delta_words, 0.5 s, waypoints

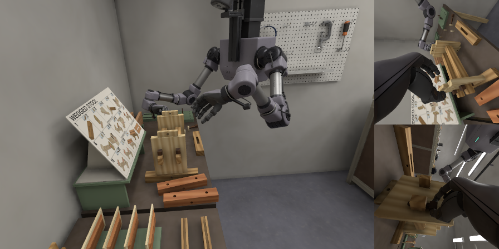R -160 452 1072, 8 37 -93, 97 -23 0, 5, tips 16 33 124, 22 61 125, 5 45 62, -12 43 55, -28 40 51. L 42 309 761, -69 70 -19, 27 0 -96, 46, tips 15 -16 124, 23 -77 125, 5 -77 125, -14 -78 122, -35 -78 109. Base. Camera 1416, -2 40 91, 100 5 0

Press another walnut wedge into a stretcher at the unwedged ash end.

R down 10 near 2 ccw 2 close 5t505521493i498480492m500500500r500500500l500500500 L right 0 tipaway 0 close 1t500500500i500500500m500500500r500500500l500501500 B500500500
